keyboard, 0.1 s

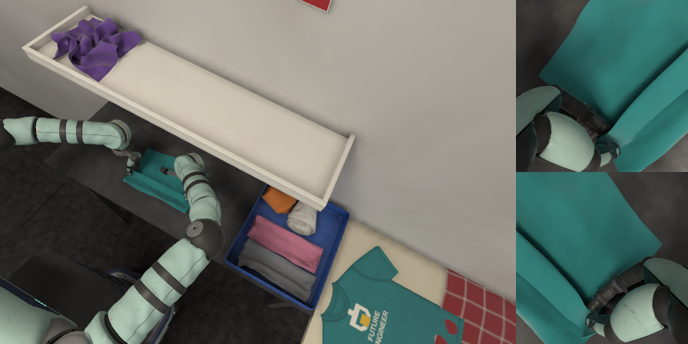R -143 950 365, -26 79 -55, 34 61 71, 0, tips 13 37 102, 18 48 104, 4 47 104. L -356 952 455, -24 79 -56, -32 -61 -73, 0, tips 13 -34 103, 17 -46 104, 4 -45 104. Base. Camera 1776, 10 89 45, 99 -12 0

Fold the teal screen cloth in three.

L> f1
